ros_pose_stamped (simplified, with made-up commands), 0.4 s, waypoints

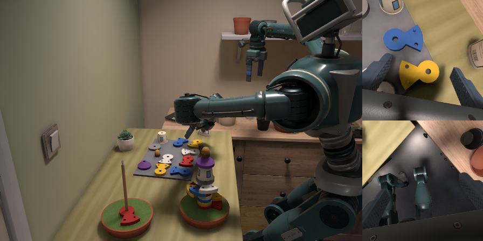R 361 -208 299, 0 0 -100, 0 -100 0, 110. L 511 41 71, 56 -12 -82, -20 -98 0, 92. Base. Camera -192 1098 649, 55 -74 -38, -81 -59 -1
right_pose: {position: {x: 0.3609, y: -0.2078, z: 0.2986}, orientation: {x: 1.000, y: 0.000, z: 0.000, w: 0.000}}
right_gripper: {position: 0.1100}
left_pose: {position: {x: 0.5106, y: 0.0410, z: 0.0709}, orientation: {x: 0.949, y: -0.096, z: 0.299, w: 0.032}}
left_gripper: {position: 0.0920}
base: {forward: 0.0000, left: 0.0000, turn_left: 0.000}

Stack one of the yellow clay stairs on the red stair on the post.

right_pose: {position: {x: 0.3608, y: -0.2079, z: 0.2983}, orientation: {x: 1.000, y: 0.000, z: 0.000, w: 0.000}}
left_pose: {position: {x: 0.5137, y: 0.0373, z: 0.0233}, orientation: {x: 0.949, y: -0.091, z: 0.300, w: 0.032}}
